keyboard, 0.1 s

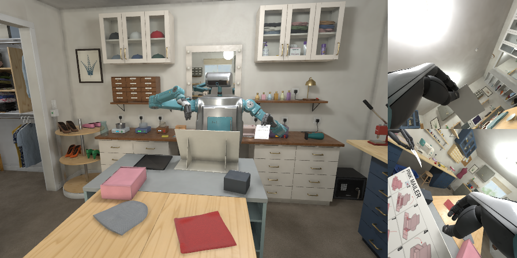R -42 247 1402, 9 97 -24, 34 -26 -90, 24, tips 15 27 125, 21 66 125, 4 66 125. L 409 267 1266, -55 25 -80, 17 97 19, 0, tips 14 -40 123, 21 -50 125, 4 -50 125. Base. Camera 585, 0 22 97, 100 1 0

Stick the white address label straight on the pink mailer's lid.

R> x1 L> d11 r7 w17
